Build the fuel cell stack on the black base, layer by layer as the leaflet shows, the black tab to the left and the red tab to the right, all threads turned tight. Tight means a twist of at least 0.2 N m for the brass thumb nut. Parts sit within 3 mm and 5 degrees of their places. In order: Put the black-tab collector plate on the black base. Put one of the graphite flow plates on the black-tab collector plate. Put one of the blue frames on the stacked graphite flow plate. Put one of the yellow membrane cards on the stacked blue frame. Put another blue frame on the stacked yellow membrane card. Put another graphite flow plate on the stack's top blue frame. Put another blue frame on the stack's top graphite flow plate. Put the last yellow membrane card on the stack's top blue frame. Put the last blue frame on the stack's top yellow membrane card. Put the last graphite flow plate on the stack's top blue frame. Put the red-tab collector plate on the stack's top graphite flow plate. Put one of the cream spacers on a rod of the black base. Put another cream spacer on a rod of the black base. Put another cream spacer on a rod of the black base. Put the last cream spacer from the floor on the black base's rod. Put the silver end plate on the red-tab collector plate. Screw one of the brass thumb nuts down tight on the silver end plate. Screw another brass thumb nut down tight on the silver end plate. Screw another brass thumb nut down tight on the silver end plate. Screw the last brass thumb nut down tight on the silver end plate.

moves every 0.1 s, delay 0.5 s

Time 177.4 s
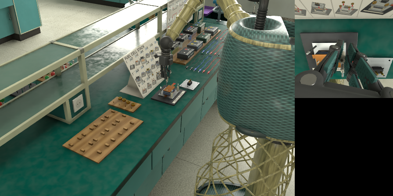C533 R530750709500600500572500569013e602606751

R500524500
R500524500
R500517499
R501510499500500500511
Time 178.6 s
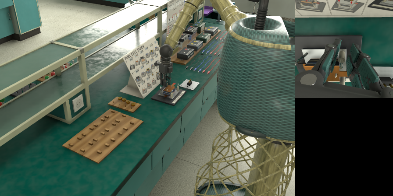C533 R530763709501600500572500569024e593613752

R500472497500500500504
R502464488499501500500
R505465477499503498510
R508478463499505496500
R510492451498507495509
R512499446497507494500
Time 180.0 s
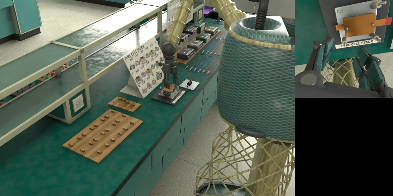C533 R538747673511599494583494555060e582600741

R511501447498507494505
R509501457498506495500
R507501469498504497500
R505501484
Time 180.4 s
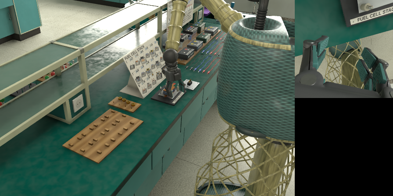C533 R544747648518598490588488546079e562599729

R502500495
hold
hold
B500500499
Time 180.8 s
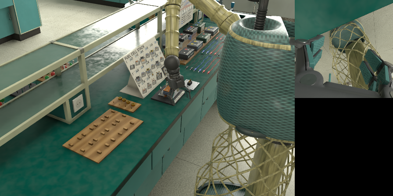C533 R548747628525596487591482538090e546601716

B500500495
B500500490
B500500484
B500500478
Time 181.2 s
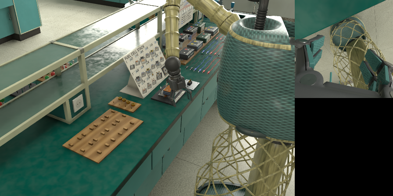C533 R549748626525596486591482537090e543602713

B500500473
B500500468
B500500464
B500500459
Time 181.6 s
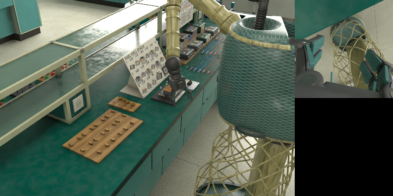C533 R550748628525596485592482535090e545602715

R501500500 B500500454
B500500449
R500500500500501500500 B500500445
B500500440
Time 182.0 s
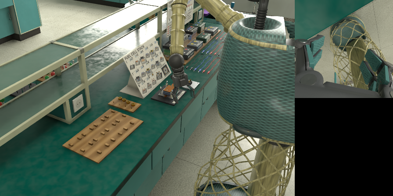C533 R555748635524596483594482527090e556602722

B500500437
R501499500 B501500434
B501500430
B500500427
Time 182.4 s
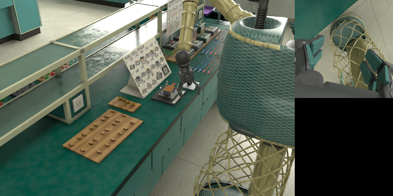C533 R564748646521596479597482513090e577602732

B500500425
B500500423
B500500420
B500500419
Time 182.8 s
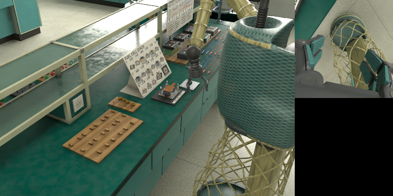C533 R579748659516596476598482493090e608602740

B500500418
B500500416
B500500415
B500500416
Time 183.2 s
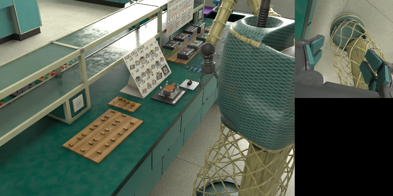C533 R600748670510596472594482470090e647602742

B501500416
B501500416
B500500417
B500500418
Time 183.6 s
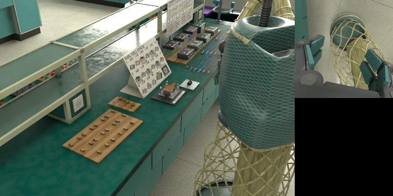C533 R625748676502596471583482447090e688602734

B500500420
B500500422
B500500424
B500500426
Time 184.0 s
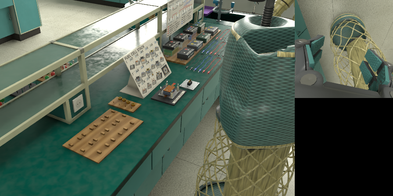C533 R650748676495596471566482427090e726602715

B500500429
B500500432
R499500500 B500500435
B500500439
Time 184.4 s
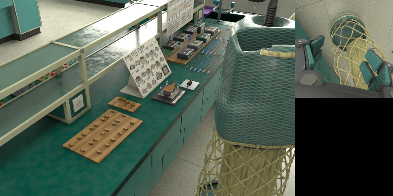C533 R674748669488596473546482413090e757602689

B500500444
B500500448
B500500451
B500501456
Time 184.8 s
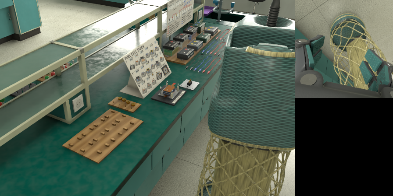C533 R693748659482596477527482405090e779602659

B501501461
R499500501 B501501466
B500501471
B500501477
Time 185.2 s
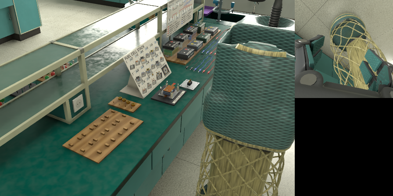C533 R706748648479596480510482402090e791602632

B500501482
B500501486
R499500501 B500501492
B501501499
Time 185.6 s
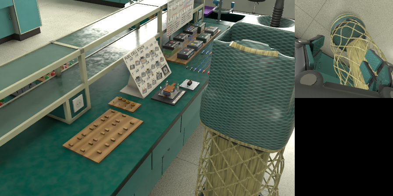C533 R713748640477596482499482402090e796602613

B507501506
B517501514
B528501521
R501501503499499500500 B537501527
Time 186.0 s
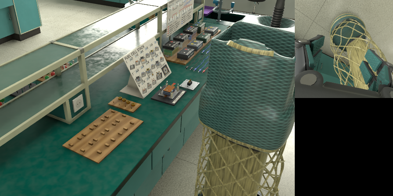C533 R716748635476596484493482402090e798602603

B545501533
B552502539
B558502545
B561502548
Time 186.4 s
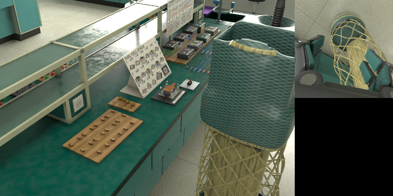C533 R717747642477596483497482402090e799602611

R500501502 B562503550
B561503550
B558502546
B553502542
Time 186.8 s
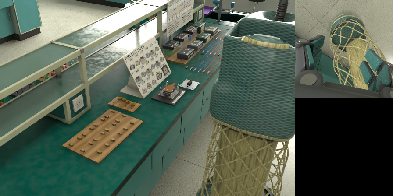C533 R720747669479596480510482402090e806602645

B547501538
B539501531
B529500525
B518500515
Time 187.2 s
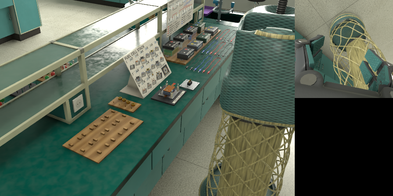C533 R720748705482596476525481405090e808602694

R500498497 B508500508
hold
hold
hold
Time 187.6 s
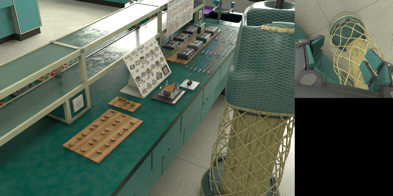C533 R717748730485595474536481409090e805602731

hold
hold
hold
hold
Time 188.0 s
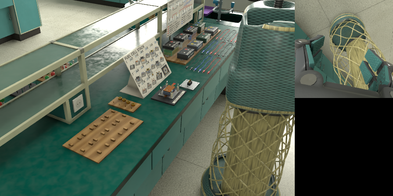C533 R716747733486596474537481409090e804602739

hold
hold
R500501500
R500504500e500504500
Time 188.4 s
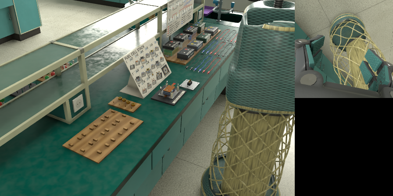C533 R716747733486596474537481409090e804602739

R499508500e500508500
R499511500e500511499
R500513500e500514499
R500516500e501517499
R500519500e501520500
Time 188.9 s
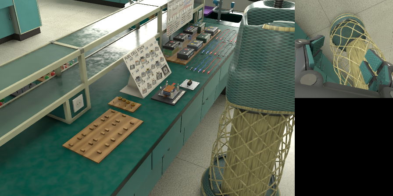C533 R716748733486596474537481409090e803602739

R500522500e499521502
R500525500e498522504
R499523500e499522503
R499519500e500520500
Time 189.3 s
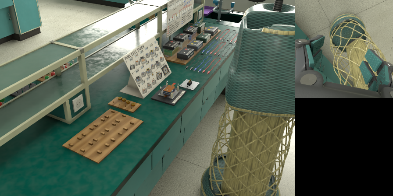C533 R716753733486596474537481409090e803607739

R500519500e500519500
R500519500e500518500
R500519500e500518500
R500518500e500518499
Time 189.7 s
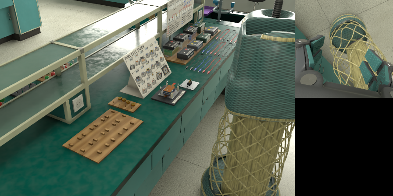C533 R716763733486596474537481409090e803616740

R499518500e500519499
R499520500e500521500
R500522500e500522501
R500520500e500520500
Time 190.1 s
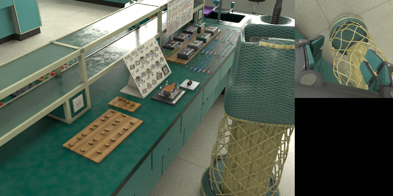C533 R716771733486596474537481409090e803625740

R500518500e500519499
R500518500e500519499
R499519500e500519500
R499521500e499521501
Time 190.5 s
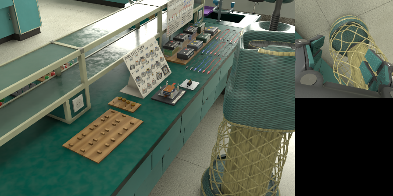C533 R716780733486596474537481409090e803634740

R500521499e500521500
R500520500e501520499
R500520500e500521500
R500520500e500520501
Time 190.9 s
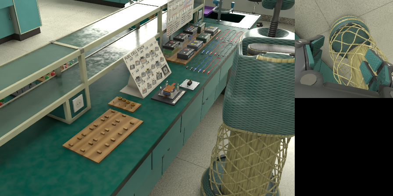C533 R716789733486596474537481409090e803643740

R500518500e500518500
R499517500e500518499
R499520500e500520500
R500521500e500520500
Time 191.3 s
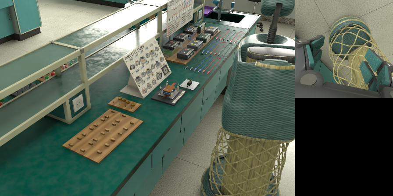C533 R716798733486596474537481409090e803652740

R500521500e500520500
R500521500e500521500
R500519500e501520499
R500519500e500520500
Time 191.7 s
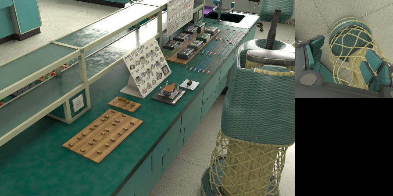C533 R716807733486596474537481409090e803661740

R499518500e500518500
R499519500e500519500
R500520500e500520500
R500520499e500520500
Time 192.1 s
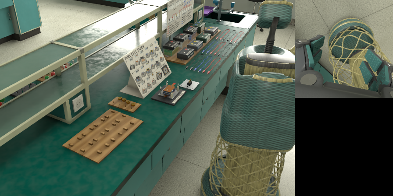C533 R716816733486596474537481409090e803670741

R500520500e500520500
R500519500e500519499
R500520500e500521500
R500520500e500520500
